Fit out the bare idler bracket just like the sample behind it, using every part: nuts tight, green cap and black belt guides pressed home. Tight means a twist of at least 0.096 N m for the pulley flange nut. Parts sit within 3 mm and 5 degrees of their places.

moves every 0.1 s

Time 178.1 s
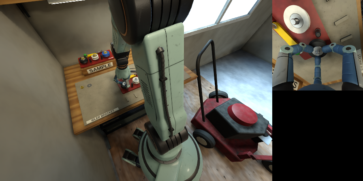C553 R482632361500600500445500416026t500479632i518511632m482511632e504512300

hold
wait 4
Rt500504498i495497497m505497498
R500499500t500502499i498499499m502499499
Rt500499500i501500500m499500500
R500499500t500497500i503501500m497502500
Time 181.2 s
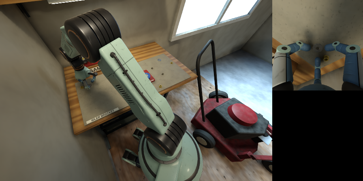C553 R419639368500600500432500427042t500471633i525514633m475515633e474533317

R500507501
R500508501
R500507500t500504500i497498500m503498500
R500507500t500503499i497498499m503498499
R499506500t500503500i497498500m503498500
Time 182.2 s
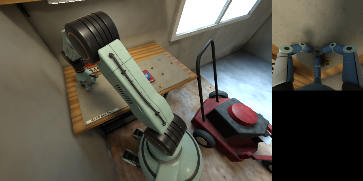C553 R418644368500600500432500427027t500478631i518511630m482510630e473535318

Ri496498499m504498499
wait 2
Rm505498498
Rt500503499
R501497500
R502492500
R508483500i495497497
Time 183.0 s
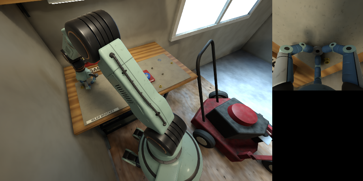C553 R419641368500600500432500427026t500479631i519511631m483511631e474534318

R517477501
R531477501500499500500
R543481502500498500500
R551485503500497500500m503497497
R553489503499497499500i494498497
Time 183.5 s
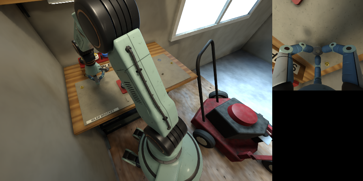C553 R440631369499600500434500425026t500478632i519510631m483510631e486523312

R555491502499496499500
R554491503500496499500i495498497m504497498
R554491503500496499500
R554492502500496499500
R555491503500496499500
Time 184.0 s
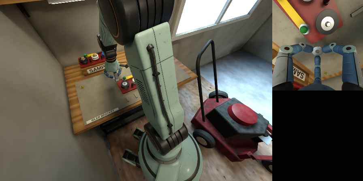C553 R470626369499600500440500420026t500478632i518511631m482510631e499515305

R554491503500496499500
R554492503500496499500
R553493503500497499500
R548496503500498499500
R539501502500498499500
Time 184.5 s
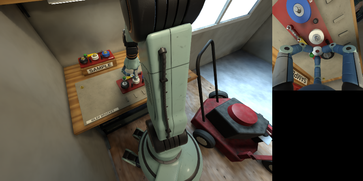C553 R497623370499600500445500417026t500478632i518511631m482510631e507511300

R522504502
R508505501
hold
R500502500
hold
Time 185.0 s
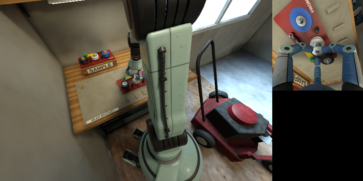C553 R501625371500600500445500416026t500478632i518511631m482510631e508511300

R500500500
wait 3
R500501500
R500504500
R500506501
R499506501
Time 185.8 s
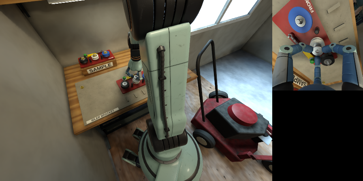C553 R501626371500600500445500416026t500478632i518511631m482510631e508511301

R499505501
R500504500
R500503500
R500503500
R500504500
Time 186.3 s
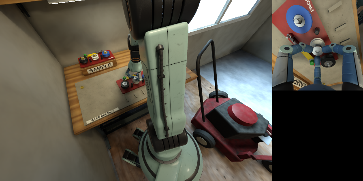C553 R501628371500600500445500416026t500478632i518511631m482510631e508512303

R500505500
R500506500
R500506500
R500506500
R500505500
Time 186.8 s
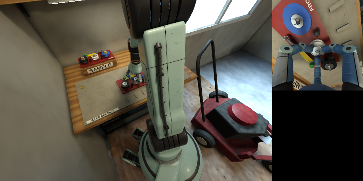C553 R501631371500600500445500416026t500478632i518511631m482510631e507512305

R500505500
hold
R500502499
R500500500
hold
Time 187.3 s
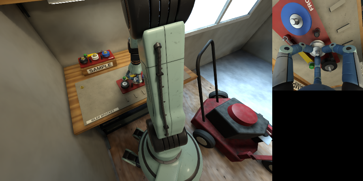C553 R501632371500600500445500416026t500478631i518511631m482510631e507513305

hold
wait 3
Rt500502499i497499499m503499499
R500499500t500501500i499500500m501500500
Rt500498500i502501500m498501500
R500499500t500496500i503502500m497502500
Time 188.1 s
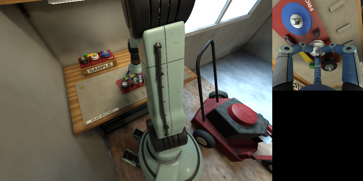C553 R501632371500600500445500416028t500478632i519511631m482511631e507513305

R500496500
R501492500t500497501i503501501m497502501
R502484502i502501501
R505477506t500496501i504502501m496502501
R513479518
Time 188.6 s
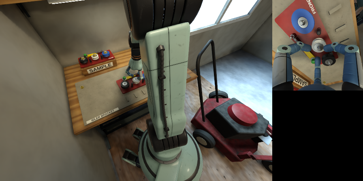C553 R502625372500600500445500416036t500473632i522513632m478513632e508511302

R522487530
R529498538
R531505541
R531509541500500499500
R531510542
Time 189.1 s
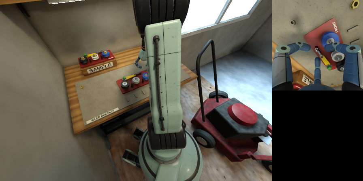C553 R518625393500600499445499416041t500471633i525514632m475514632e512517317

R532511542
R532511542
R532511542
R531510541
R531510541
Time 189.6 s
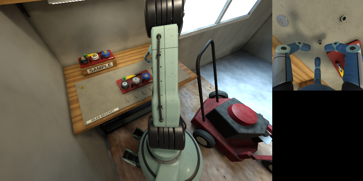C553 R534630414500600499445499416041t500471633i525514632m475514632e520529338

R531510541
R531511541
R529512540
R526513535
R520514526
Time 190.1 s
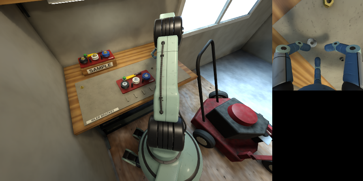C553 R552637436500600499445499416041t500471633i525514632m475514632e531548354

R511511515
R503507505
R500503501
hold
hold
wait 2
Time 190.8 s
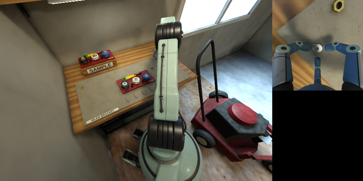C553 R554639439500600500445500416041t500471633i525514632m475514632e533553358

R500503501
R500506501
R500508501
R500508500t500504500i497498500m503498500
R500507500t500504499i497499499m503498499
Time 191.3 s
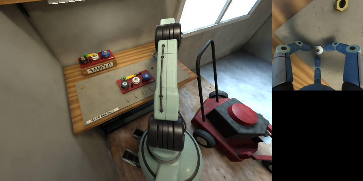C553 R554642439500600500445500416040t500471633i524514632m476514632e534554358

R500505500t500504500i497498500m503499500
R500503500t500502499i498499499m502499499
Rt500503499i496498499m504498499
R500502500t500505498i494496497m506496497
hold
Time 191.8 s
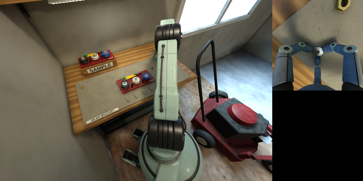C553 R554644439500600500445500416026t500478630i518511630m482510630e534555359

Rt500504499i495497498m505497498
hold
Rt500504500
Rt500504499
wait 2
R499497499
R498493497
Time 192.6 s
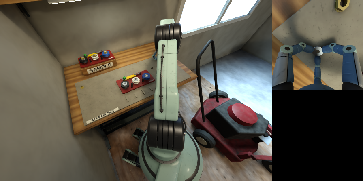C553 R553643439500600500445500416025t500479631i518511631m482510631e533554358

R494486490
R490482482
R484481472
R480483464
R477484458
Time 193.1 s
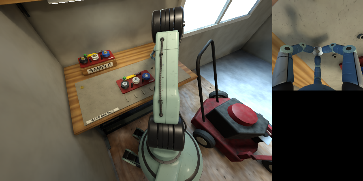C553 R545634425500600501445501416025t500479631i518511631m482510631e528539349

R476486457
R474487455
R474487455
R474487454
R475487455
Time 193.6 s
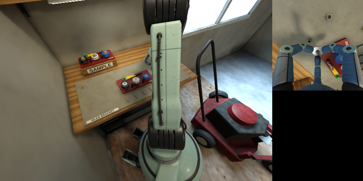C553 R531627401501600501445501416025t500479631i518511631m482510631e518522329

R474487455
R475489457
R478493462
R483498469
R490502483
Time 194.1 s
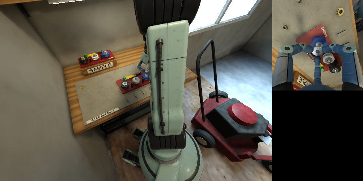C553 R520623382501600501445501416025t500479631i518511631m482510631e512513309

R497504495
R500503500
hold
R500500500
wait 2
R500502500
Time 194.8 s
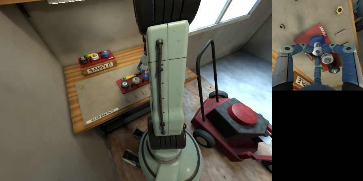C553 R519624380500600500445500416025t500479631i518511631m482510631e512513309

R500504500
R500505500
R500506500
R500506500500500501500
R500505500
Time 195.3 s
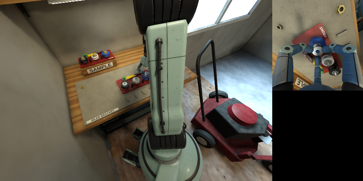C553 R520627380500600500445500416025t500479631i518511631m482510631e512513310

R500504500
R500503500
R500504500
R500505500
R500505500m505498498
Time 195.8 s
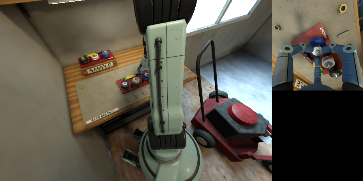C553 R519630380500600500445500416025t500479631i518511631m482510631e512514312

R500505500
R500506500
R500506500
R500505500
R500504500
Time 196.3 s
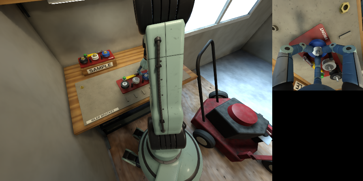C553 R519632380500600500445500416025t500479631i518511631m482511631e512515314

R500503500
R500500500
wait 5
Rt500502499i497498499m503499499
R500499500t500501500i499500500m501500500
Rt500498500i501501500m499501500
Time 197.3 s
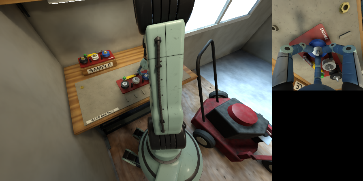C553 R519632380500600500445500416025t500479631i518511631m483511631e512515313

R500499500t500496500i503502500m497502500
R500496500
R500491500t500496501i503501501m496502501
R497482500i502501501
R491476498t500500501i501500501m499500501
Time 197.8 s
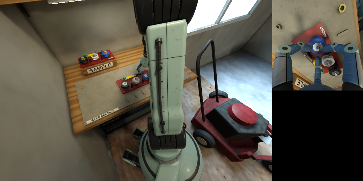C553 R519626380500600500445500416035t500474632i521513632m479513632e512514311

R476479496
R460486494
R450495492500499500500
R447502491
R447506491500498500500
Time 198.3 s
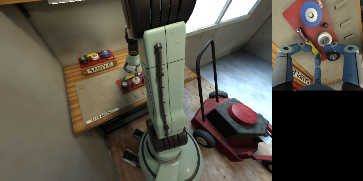C553 R495622377500600500446500416034t500475633i522513632m479513632e507512305

R447507491
R445507491500499501500
R446507491499499501500
R448508491499498501500
R446508491500498501500
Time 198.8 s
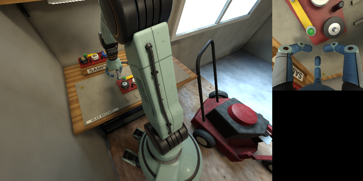C553 R469626373501600500449500414034t500475633i522513632m479513632e499515307

R447507491500498501500
R447507491500498501500
R447507491
R447507491500499501500
R446507491500498501500
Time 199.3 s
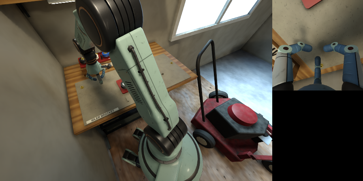C553 R437630368501600500451500413034t500475633i522513632m479513632e488522311

R447507491
R447508491500499501500
R448508492500499501500
R454510493
R465512494
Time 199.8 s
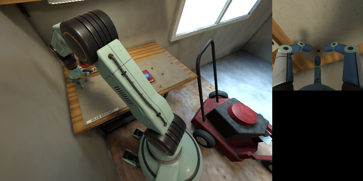C553 R410635364501600500453500412034t500475633i522513632m479513632e473533315

R480511496
R494507499
R499503500
hold
hold
hold
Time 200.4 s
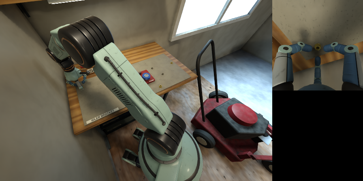C553 R407637363500600500453500412034t500475633i522513632m479513632e469537316

hold
R500505500500502500500
R500510500500504500500
R500513500500503500500
R500512500t500504500i496498500m503498500
R500509500t500502499i498498499m502498499
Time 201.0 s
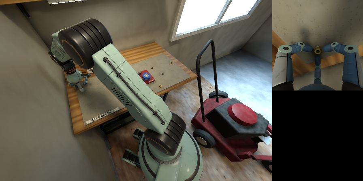C553 R407642363500600500450500414032t500476633i521512632m479512632e468538317

R500506500t500503500i497498500m503498500
R500504499t500501499i498499499m502499499
Rt500504498i495497497m505497497
Rt500506497i492496495m508496495
R500501500i493496496m507496496
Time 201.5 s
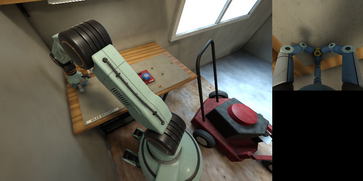C553 R407644363500600500450500414020t500481630i515509629m485509629e468539317

Rt500504499i495497498m505497498
Rt500504499m504497499
Ri495497499m505497499
Rt500505499i495497498m506497498
Ri495497498m506497497
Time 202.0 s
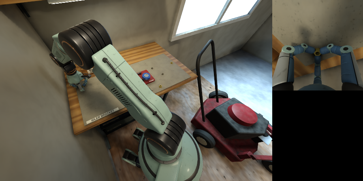C553 R407643363500600500450500414015t500483631i513507629m487508630e468539317

R501499500t500505498
R501496500
R506491500m506496496
R514485500500499500500
R525482500500496500500
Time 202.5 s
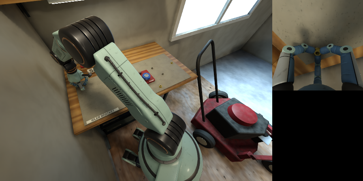C553 R410640363500600500450500413015t500484631i513507630m487508630e470536316

R535483500500493500500
R543485500500490500500
R548487500500487500500
R550489499500484499500
R549490499500483499500
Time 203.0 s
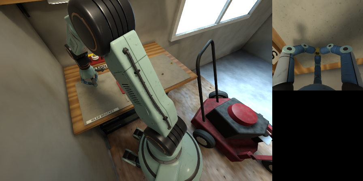C553 R433632362499600500469500405015t500484631i513507630m487508630e485523310

R550489500500482499500
R551489500500481499500
R550489499500481499500
R549489499500483499500
R549489500500484499500
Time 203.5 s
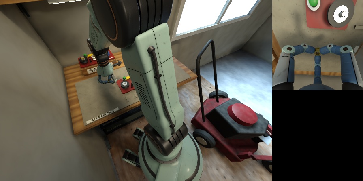C553 R460626362499600500503500400015t500484631i513507630m487508630e499513301

R550490500499485499500
R546493500499488499500
R537498500500493499500
R524502499501497498500
R510504499i495498499
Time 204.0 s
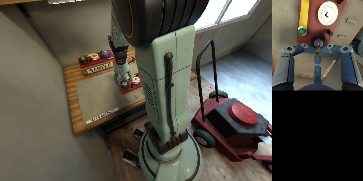C553 R482624361500600500520500402015t500484631i513507630m487508630e506510295

R502504500
hold
Rt500507496i494497497m507495495
R500500500t500506498
Rt500505498
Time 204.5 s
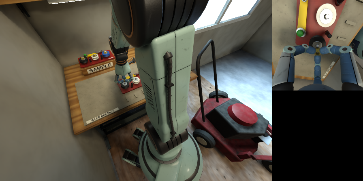C553 R482625361501600500521500402012t500486631i512508631m488507630e506510295

Ri494496497
hold
hold
hold
hold
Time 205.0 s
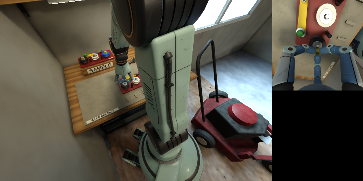C553 R482625361501600500520500402012t500486631i512507631m488507630e506510295

R501502501499501501500
R502505501499504501500
R501506501500505501500
R500506500500504500500
R500505500i494496496m508496496
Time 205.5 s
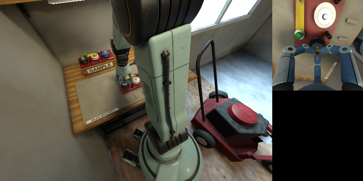C553 R483627361500600500515500401012t500486631i512507631m488507630e506511297

R500504500500501500500
R500503500
R500504500
R500505500
R500506500
